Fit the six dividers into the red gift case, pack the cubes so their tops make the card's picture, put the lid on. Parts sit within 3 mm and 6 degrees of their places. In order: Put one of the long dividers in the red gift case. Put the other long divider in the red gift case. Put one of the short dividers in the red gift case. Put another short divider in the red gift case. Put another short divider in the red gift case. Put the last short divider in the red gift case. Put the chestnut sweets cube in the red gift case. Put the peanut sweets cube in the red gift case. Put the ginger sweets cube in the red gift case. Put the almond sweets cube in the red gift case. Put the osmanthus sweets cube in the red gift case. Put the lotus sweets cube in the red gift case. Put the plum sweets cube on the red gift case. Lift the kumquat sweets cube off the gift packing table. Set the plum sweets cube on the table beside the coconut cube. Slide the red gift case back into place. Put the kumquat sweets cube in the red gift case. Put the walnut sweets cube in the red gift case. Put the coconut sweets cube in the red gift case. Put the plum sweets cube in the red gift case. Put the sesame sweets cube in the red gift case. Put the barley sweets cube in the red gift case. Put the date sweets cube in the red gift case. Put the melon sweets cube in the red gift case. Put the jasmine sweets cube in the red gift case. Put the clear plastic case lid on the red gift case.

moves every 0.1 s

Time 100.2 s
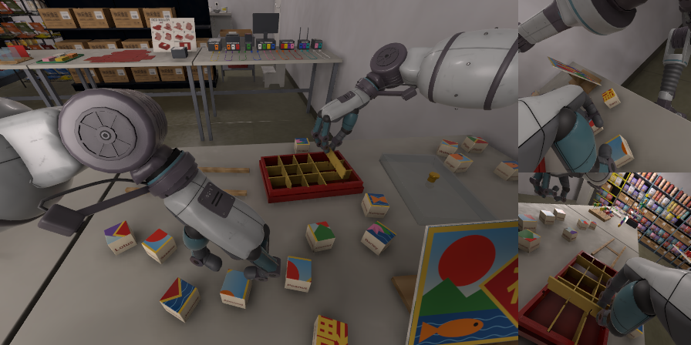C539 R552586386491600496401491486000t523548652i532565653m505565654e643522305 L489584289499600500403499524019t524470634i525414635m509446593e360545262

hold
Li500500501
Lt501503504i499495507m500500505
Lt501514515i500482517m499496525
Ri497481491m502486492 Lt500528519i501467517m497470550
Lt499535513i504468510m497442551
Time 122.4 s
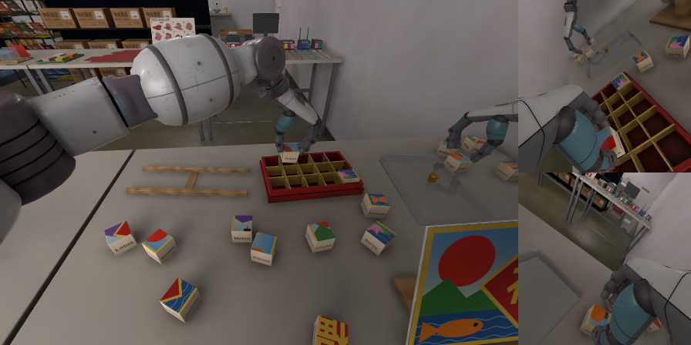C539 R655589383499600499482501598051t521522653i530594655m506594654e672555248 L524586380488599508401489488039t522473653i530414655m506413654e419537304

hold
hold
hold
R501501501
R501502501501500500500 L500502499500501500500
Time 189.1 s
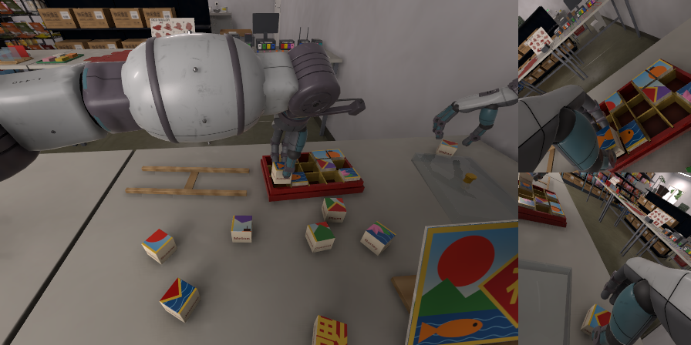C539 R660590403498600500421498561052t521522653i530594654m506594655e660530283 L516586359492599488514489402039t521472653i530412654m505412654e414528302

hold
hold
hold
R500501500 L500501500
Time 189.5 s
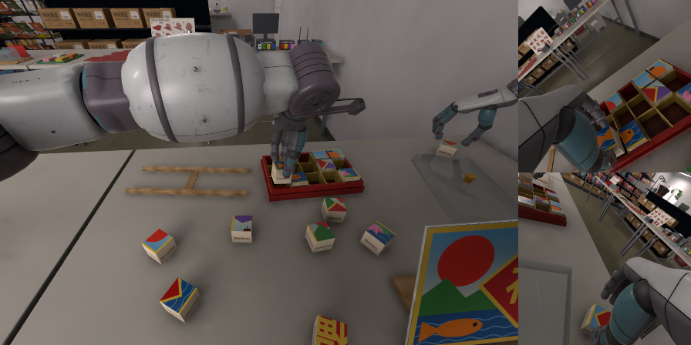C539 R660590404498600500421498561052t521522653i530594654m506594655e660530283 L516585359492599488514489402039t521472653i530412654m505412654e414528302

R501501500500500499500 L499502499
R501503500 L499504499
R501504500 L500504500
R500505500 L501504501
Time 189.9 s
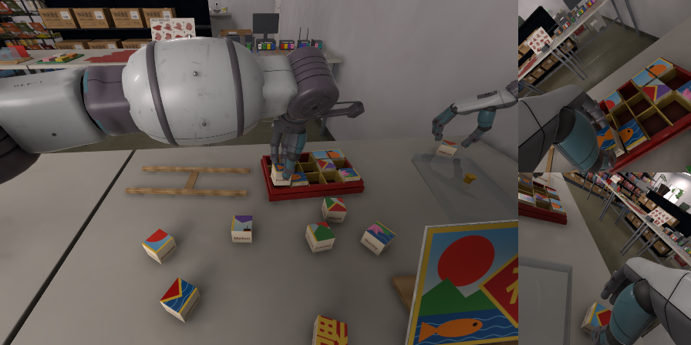C539 R660591404499600500421499561052t521522653i530594654m506594655e660530283 L516587359492599488514489402039t521472653i530412654m505412654e413529302

R500505500 L502502503
R500505500 L502502502
R500505500 L501503501
R500505500 L499505499502500499500
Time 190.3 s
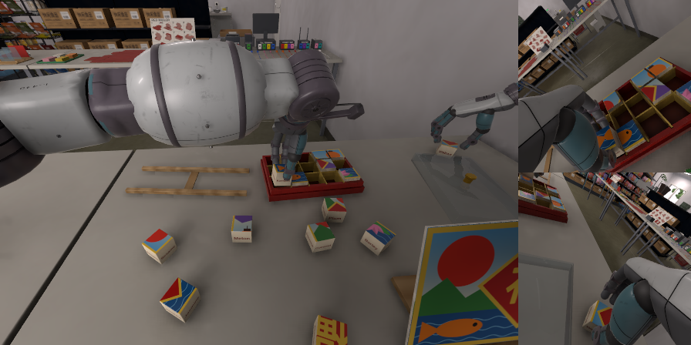C539 R660593404499600500421499561052t521522653i530594654m506594655e660530283 L516588359492599488514489402039t521472653i530412654m505412654e414530302

R500504500 L497505497504500497500
R500504500 L496505496506500495500
R500504500 L496505496507500495500
R500504500 L497505496507500495500
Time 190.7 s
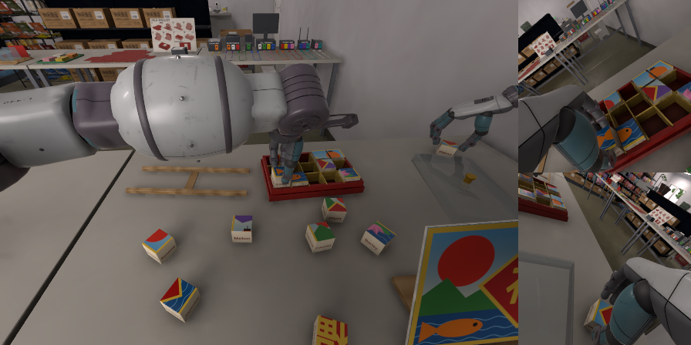C539 R660595404499600500421499561052t521522653i530594654m506594655e660530284 L515590358498600497513497401039t521472653i530412654m505412654e409533300

R500503500 L498504497504500496500
Le495500498
hold
L501499500
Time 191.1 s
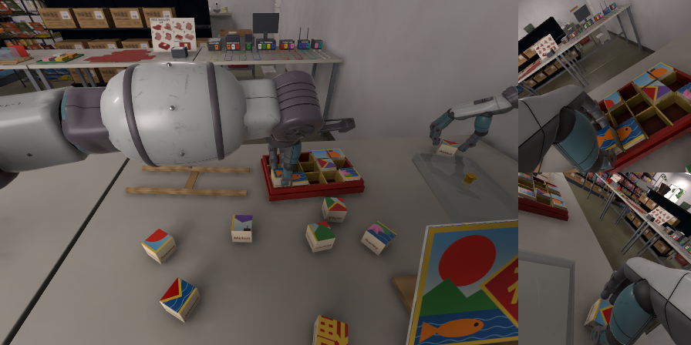C539 R660595404499600500421499561052t521522653i530594654m506594655e660531283 L515591358500600499513499401039t521472653i530412654m505412654e406533299

hold
hold
R500501500t500502500m500499500 L499503500t501491498i500505499
Rt500505500i500496500m500495500 L500506500t500496500i500502500m500501500
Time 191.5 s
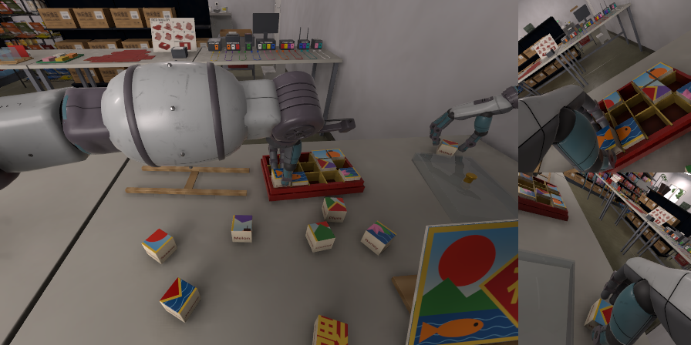C539 R660595404499600500421499561051t521523653i530594654m506594655e660531283 L515591358500600499513499401040t521472653i530412654m505412654e406534299

Rt500506500 L500508500t500501500i500499500m500499500
Ri500496500m500495500 L500507500
Rt500504500i500496500m500495500 L500504500t500501500i500499500m500499500
R500500500t500498500i500496500m500499500 Li500499500m500499500
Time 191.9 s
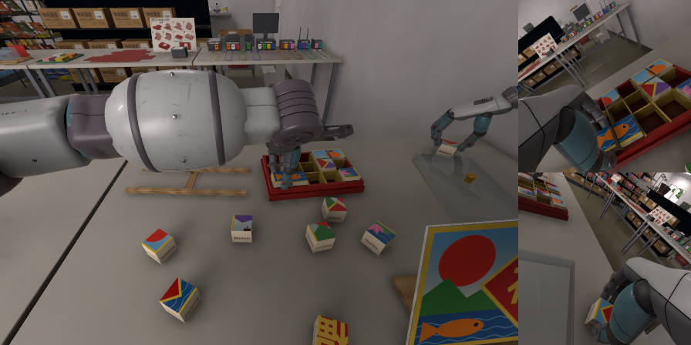C539 R660595404499600500421499561042t521527653i530589654m506588655e660531283 L515594358500600499513499401043t521474653i530410655m505410654e406535299

Rt500499500i500501500m500499500 Lt500502500i500498500m500498500
R500499500t500504499i500499500m500499499 L500498500t500504500i500496500m500496500
R500488500t501510499i500497500m500497499 L500489500
R498475500t501512498i500494499m500496499 L500478500
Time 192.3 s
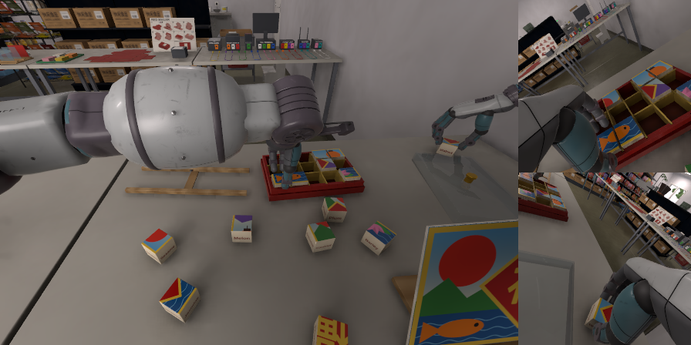C539 R660592403499600500421499561040t521528653i530589655m506588655e660530283 L515591358501600499513499401050t521477653i530407655m505406654e406535299

R489461499500505500500t501510499 L500467500t501501500i500499500e500480499
R479458496500511499500t500510499i500493499m500495499 L500465498500501500500e499478498
R464470494499520498500 L503475492501507500500m501500500
R453487493499526498500 L506491486500514501500
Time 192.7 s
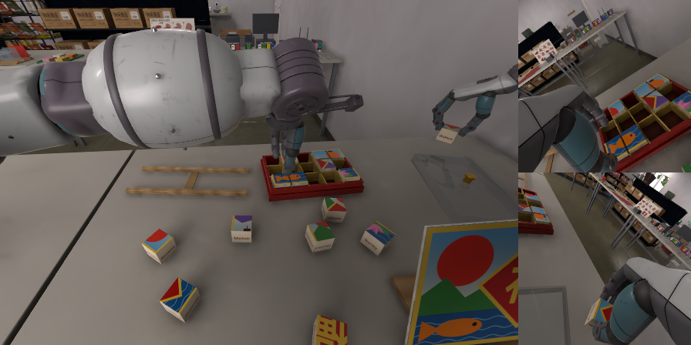C539 R650580402501600499434502576040t521528653i530588655m506588655e664532277 L516580356500600500507500400051t521478653i530406655m506406654e406528299

R445497494500529499500t501511498 L507502481500520501500
R444499494500529499500 L509503478500524500500
R444499493500529499500 L511502474500527499500e482505491
R444499492500530499500 L511501472500528499500
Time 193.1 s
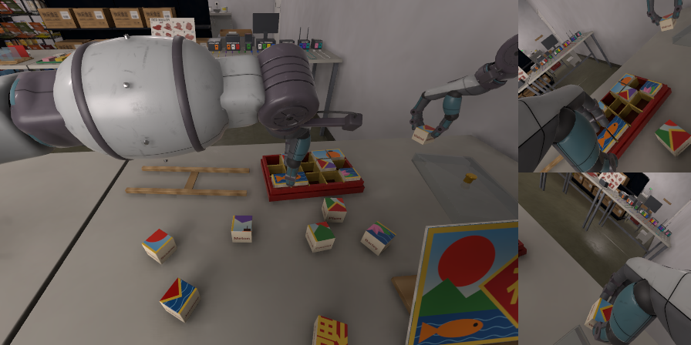C539 R628579399503600497470504595040t521528653i530588655m506588655e667540269 L520581347499600500473499404051t521478653i530406655m506406654e400530296

R444500492500531499500 L512501471500529500500
R442501492499532499500 L512503471500529500500
R441500493499532499500 L512503472499530500500e488507494
R439500493499533499500 L512503470499531499500e492506495
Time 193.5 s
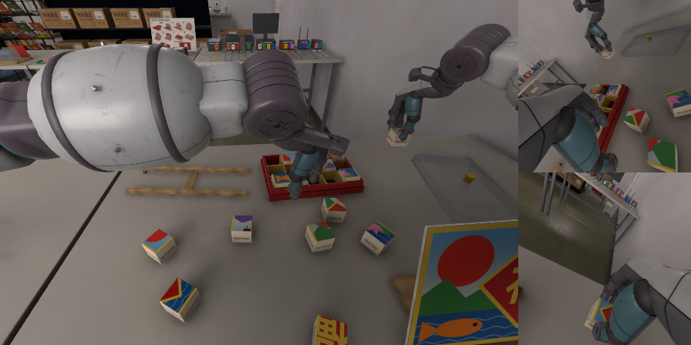C539 R608579396503600495509505599040t521528653i530588655m506588655e664533275 L524582336499600500441499419051t521478653i530406655m506406654e395533293

R437500492498534499500e471455545 L513502469499532499500
R435499492498535499500 L514502467499533499500
R434500492497536500500 L514502468500533500500
R435500492497536500500 L513508470500531500500
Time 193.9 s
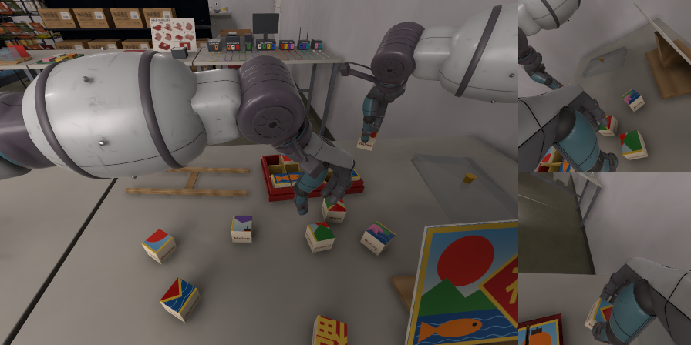C539 R583579393501600491555507583040t521528653i530588655m506588655e650514295 L529582324498600501412499453051t521478653i530406655m506406654e394536293

R435500492497536500500 L512515473499528500500
R435499492497536500500e432467552 L508521482499519500500
R434500492497536501500e431477548 L504522492499509499500
R436500492497535501500 L500516498
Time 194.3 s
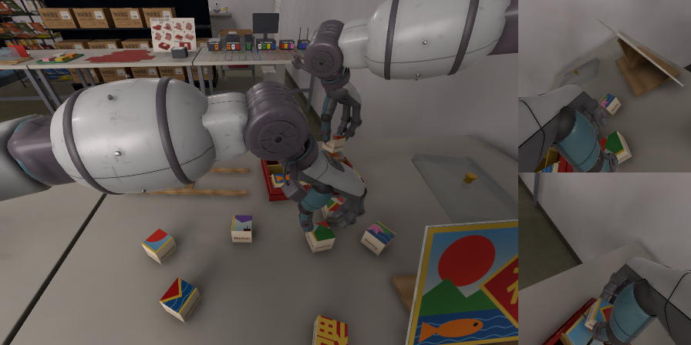C539 R553579389495599489591509541040t521528653i530588655m506588655e624500315 L533590316499600501402499480051t521478653i530406655m506406654e396543294

R439501492497534500500
R454507493497525500500 L500501499
R474516496498514501500
R493516499
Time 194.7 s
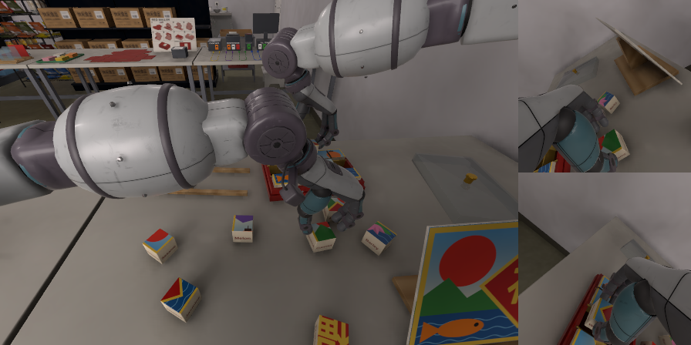C539 R537583387492599489599509513040t521528653i530588655m506588655e604497326 L533591316499600500402499480051t521478653i530406655m506406654e396544293

R500509501
R500501500499500501500
R499499500
hold
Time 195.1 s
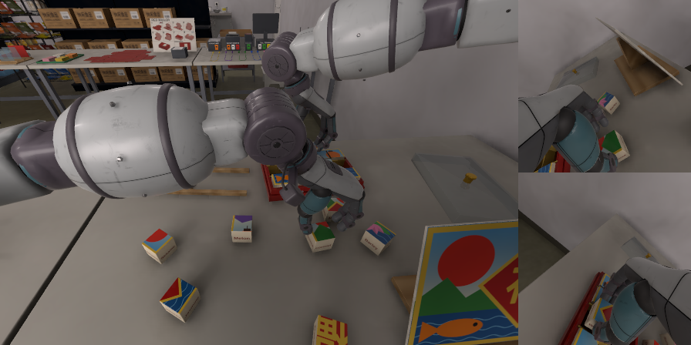C539 R537584387491599488599510513040t521528653i530588655m506588655e604498327 L533591316499600500402499480051t521478653i530406655m506406654e395544293

hold
hold
R499500500 L501502500
R498501500501500501500 L501503500499499500500
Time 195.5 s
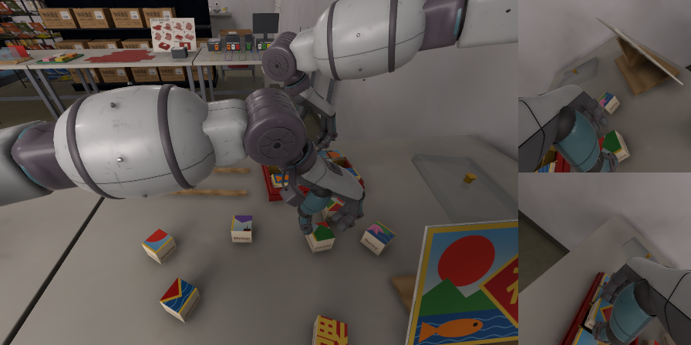C539 R537584387491599488599510513040t521528653i530588655m506588655e603498327 L533591316499600500402499479051t521478653i530406655m506406654e395544293

R498502501502499501500 L501505501
R499504501 L500505501
R501503501500500500500t500510498 L500505500
R502502502 L500505500e500498500
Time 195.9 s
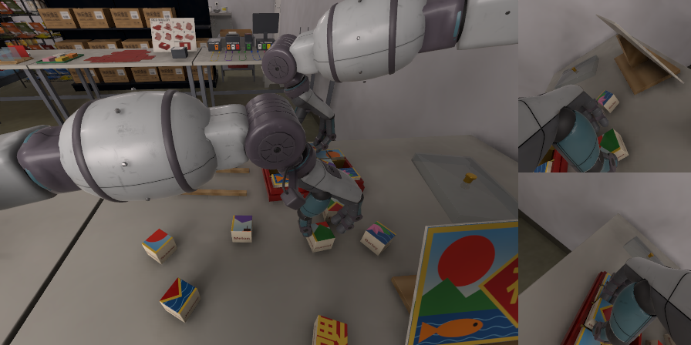C539 R537585387490599489599511513040t521528653i530588655m506588655e604498327 L533593316499600499402499479051t521478653i530406655m506406654e396546293

R502502502 L500505500e500498500
R500504500501500499500 L500505500e500501500
R499505498503500498500 L500505499
R497505497505500496500 L499505500
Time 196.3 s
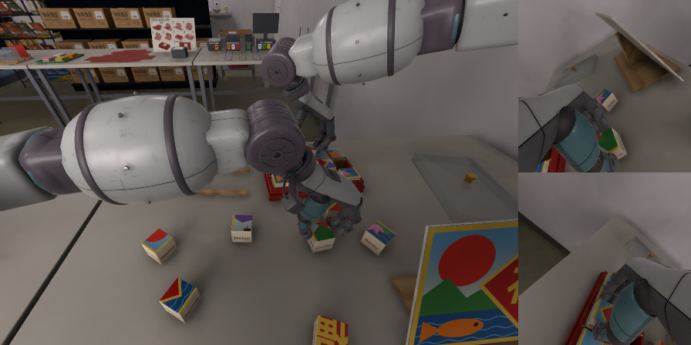C539 R537587387492599492599509513040t521528653i530587655m506588655e603498327 L533595316499600499402499479051t521478653i530406655m506406654e395546293

R497504496506500495500 L500504500
R497505496507500495500 L500505500
R497505496507500495500e496500502 L500504500
hold
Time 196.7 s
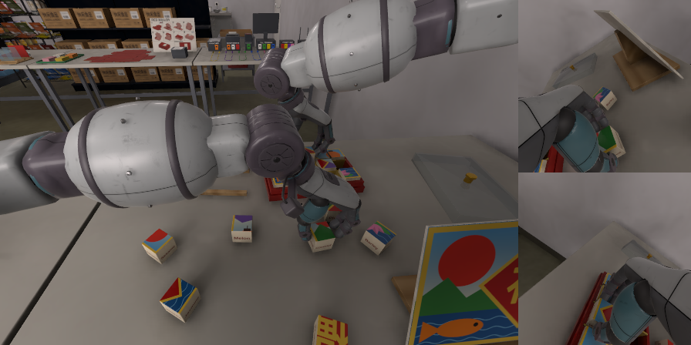C539 R536589386499600501599501514040t521528653i530588655m506588655e601498328 L533597316499600499402499479051t521478653i530406655m506406654e395547293

L500501500
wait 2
Rm500496499 Li500501500
Rt500505499i500497499m500498499 Lt500497500i500504500m500503500
R500499500t500499500i500501500m501500500 L500501500t500495500i500505500m500505500
